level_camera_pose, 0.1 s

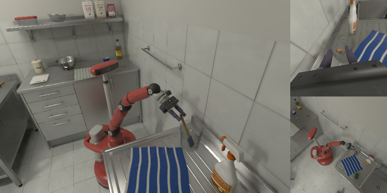R 172 572 709, 64 47 -61, -69 0 -72, 41. Camera 1641, -3 52 85, 100 5 0
R543643427564547439431500428041

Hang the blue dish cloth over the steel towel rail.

R538641431564548440431500427045
